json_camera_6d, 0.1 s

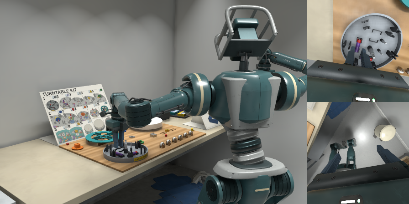R 597 -56 1625, -1 98 19, 97 -4 25, 110. L -158 193 1345, -2 98 20, 63 -14 76, 20. Base. Camera 531, 1 -98 -20
{"right": {"position": [0.597, -0.056, 1.625], "rotation": [-0.249, -0.189, 0.950, 0.969, -0.039, 0.246], "gripper": 0.110}, "left": {"position": [-0.158, 0.193, 1.345], "rotation": [-0.774, -0.147, 0.616, 0.633, -0.144, 0.761], "gripper": 0.020}, "base": [0.000, 0.000, 0.000]}

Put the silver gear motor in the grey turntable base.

{"right": {"position": [0.597, -0.056, 1.625], "rotation": [-0.249, -0.188, 0.950, 0.969, -0.039, 0.246], "gripper": 0.110}, "left": {"position": [-0.152, 0.160, 1.349], "rotation": [-0.806, -0.134, 0.576, 0.591, -0.152, 0.792], "gripper": 0.019}, "base": [0.000, 0.000, 0.000]}
